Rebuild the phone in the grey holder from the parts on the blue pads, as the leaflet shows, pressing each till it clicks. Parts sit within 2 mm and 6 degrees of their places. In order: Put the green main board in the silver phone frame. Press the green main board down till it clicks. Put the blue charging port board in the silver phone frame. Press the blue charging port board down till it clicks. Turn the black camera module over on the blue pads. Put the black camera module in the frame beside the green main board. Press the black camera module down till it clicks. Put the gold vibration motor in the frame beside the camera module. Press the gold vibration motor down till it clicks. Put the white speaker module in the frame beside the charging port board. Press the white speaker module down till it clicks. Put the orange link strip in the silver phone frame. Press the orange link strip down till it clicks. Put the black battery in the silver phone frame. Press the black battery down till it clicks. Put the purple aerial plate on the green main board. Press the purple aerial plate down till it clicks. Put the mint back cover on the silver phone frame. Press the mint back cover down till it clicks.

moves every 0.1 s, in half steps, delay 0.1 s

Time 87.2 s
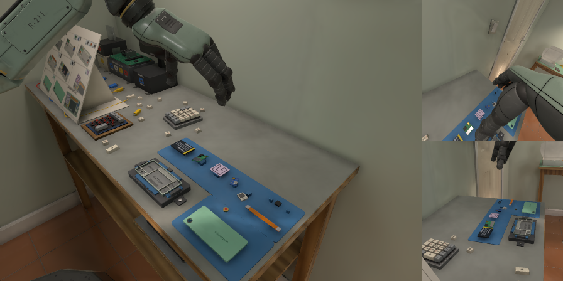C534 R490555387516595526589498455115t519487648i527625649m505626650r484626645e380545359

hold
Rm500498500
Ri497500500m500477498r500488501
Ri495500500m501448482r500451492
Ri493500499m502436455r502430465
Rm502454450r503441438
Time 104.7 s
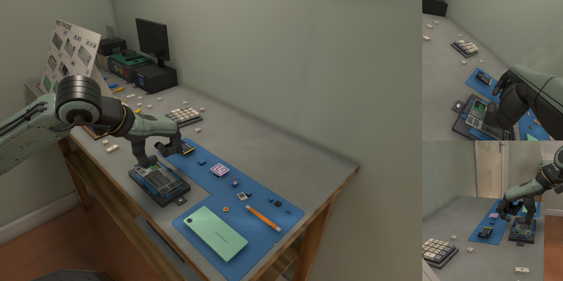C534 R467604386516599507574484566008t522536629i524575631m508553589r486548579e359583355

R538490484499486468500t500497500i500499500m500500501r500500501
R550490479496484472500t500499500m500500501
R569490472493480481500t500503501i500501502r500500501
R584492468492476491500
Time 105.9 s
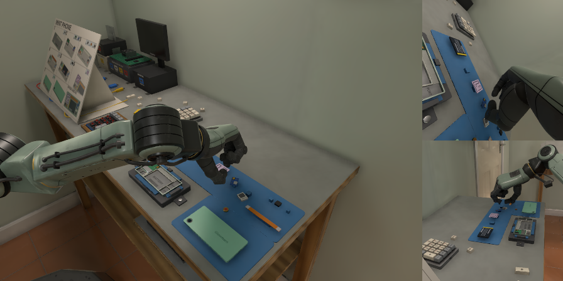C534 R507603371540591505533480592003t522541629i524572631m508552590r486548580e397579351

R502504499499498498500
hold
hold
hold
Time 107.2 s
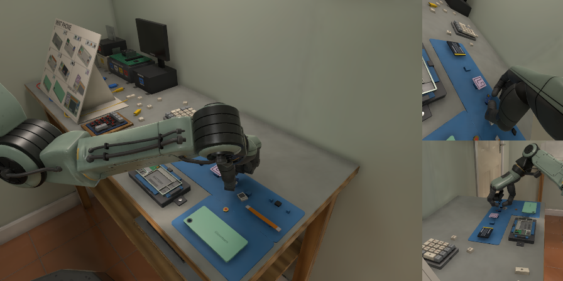C534 R511610371503600506534494594003t522541629i524572631m508552590r486548580e420569349

R504512499501500517500
R500512500500500506500
R500510500
R500506500
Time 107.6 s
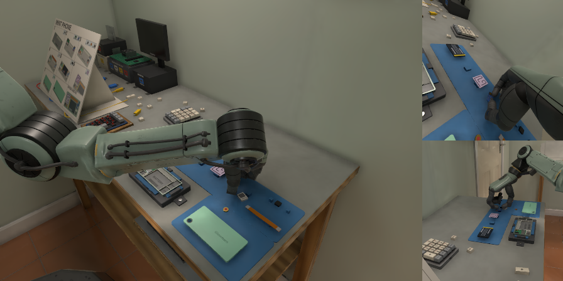C534 R511612371494600506535496594003t522541629i524572631m508552590r486548580e424567348

R500504500
hold
hold
Rt500503500i500498500
Rt500506500i500495500
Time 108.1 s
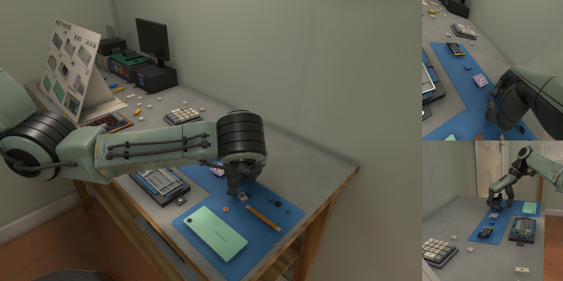C534 R511613371494600506535496594002t522541629i524572631m508552590r486548580e424567348

hold
Rt500504500i501495500
Rt500499500i500498500
Rt500501499i500498499m500500499r500500499
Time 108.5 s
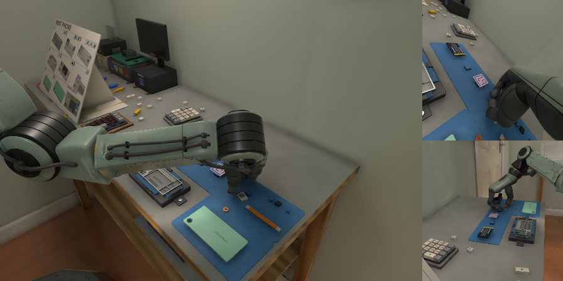C534 R511613371494600506535496594000t522545629i525568631m508552590r486548580e424567348

Rt500503497i500496497m500500497r500500497
Rt501506497i501495497m500500496r500500496
Rm500500496
R500494500m500500496r500500497
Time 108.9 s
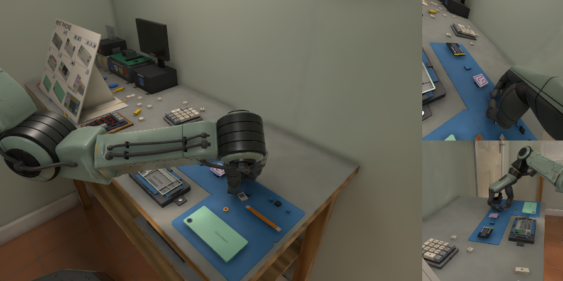C534 R511613371494600506535496594000t523545629i525567631m508553586r486548576e424567348

R500490500m500500496r500500497
R500486500m500500496r500500497
R499482502m500500496r500501497
R500482500m500500496r500501497
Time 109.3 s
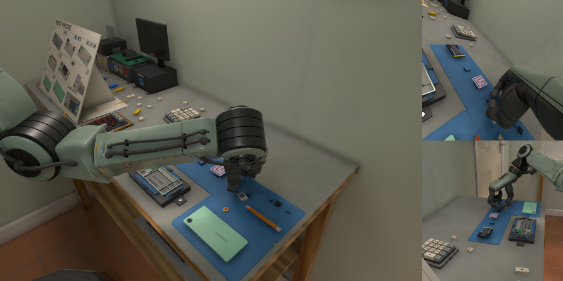C534 R511610371495600506535496594000t523545629i525567631m508553581r486549573e424567348

R500488500
R500492500m500501497r500501497
R500494500
hold
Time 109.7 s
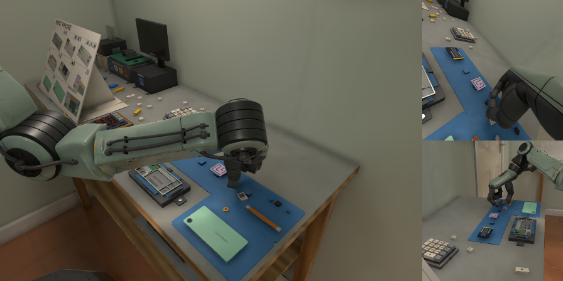C534 R511608371494600506535496594000t523545629i525567631m508554577r486550569e424566348

Rr500501498
hold
hold
R492488500499504489500
R482478499499508481500
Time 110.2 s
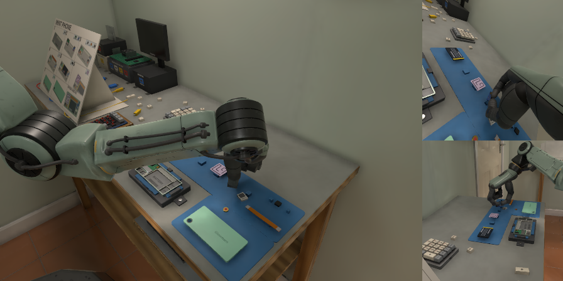C534 R511608371495600506535496594000t523545629i525567631m508554576r486551567e424566348

R471480498500508473500
R468486497501508469500
R465492498501508469500
R463494498501510469500
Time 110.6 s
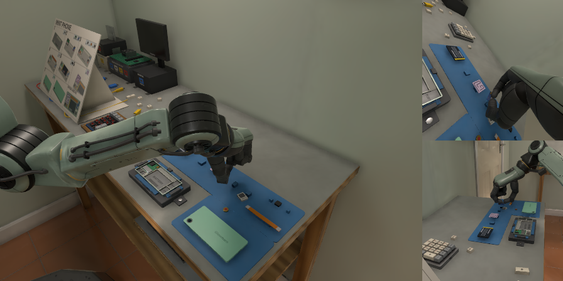C534 R505603371520598505540487591000t523545629i525567631m508554576r486551567e405576350

R453496497503512470500
R441496495504514472500
R424498490505518485500
R414502489508520500500
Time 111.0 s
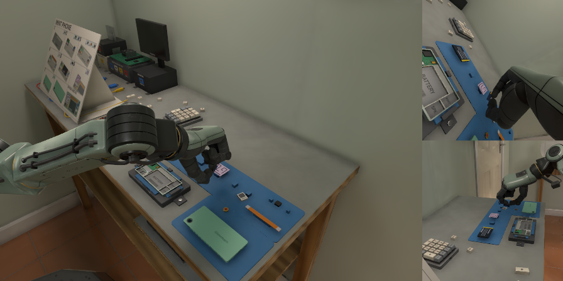C534 R496602369538593504545478587000t523545629i525567631m508554576r486551567e388581352

R429506492508516517500
R452508492506512529500
R470510495504510535500
R478510496504508535500
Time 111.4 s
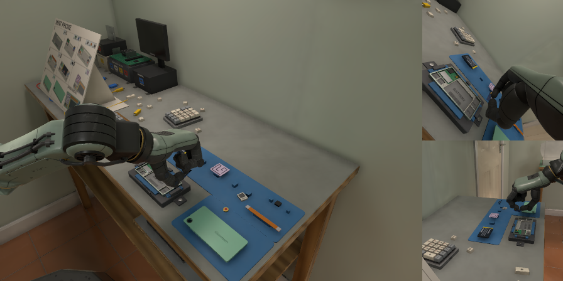C534 R481604368522597506559482579000t523545629i525567631m508554576r486551567e375583354

R480512496502506534500
R482514497503506532500
R486518498501506525500
R492518498501504517500
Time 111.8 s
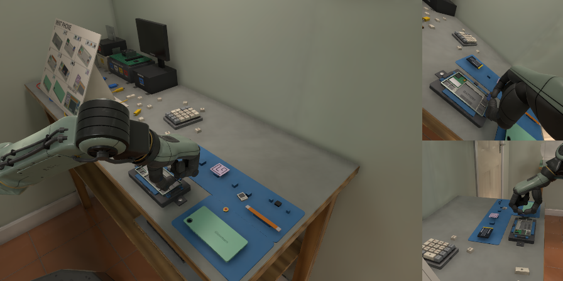C534 R476607367500600507566495575000t523545629i525567631m508554576r486551567e381582353

R496514501501502511500
R498508499
R498504499499500502500
hold
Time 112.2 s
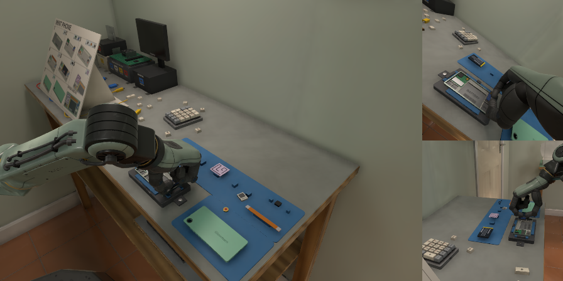C534 R475609367495600508566498575000t523545629i525567631m508554576r486551567e382582352

hold
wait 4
R498500499501500502500
hold
R500504500
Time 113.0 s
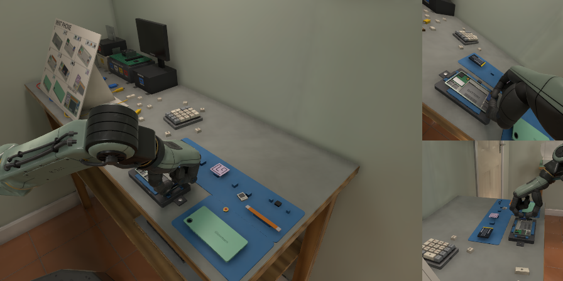C534 R474609367494599508566498575000t523545629i525567631m508554576r486551567e382582352

R500506500
R500506500
R500506500
hold
